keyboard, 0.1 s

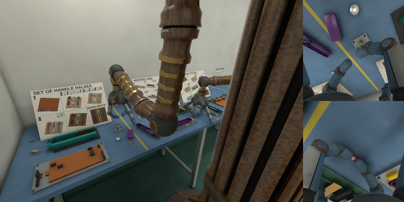R 378 534 981, -3 100 4, -85 0 -53, 13, tips 0 -17 163, 140 0 163, 0 16 163, -140 0 163. L -189 430 757, 1 100 0, -72 0 -69, 18, tips 0 19 163, 146 0 157, 0 -19 163, -142 0 161. Base. Camera 1339, 1 39 92, 100 -2 0

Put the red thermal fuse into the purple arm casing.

R> x13 index -2 0 2 ring 2 0 2 L> x1
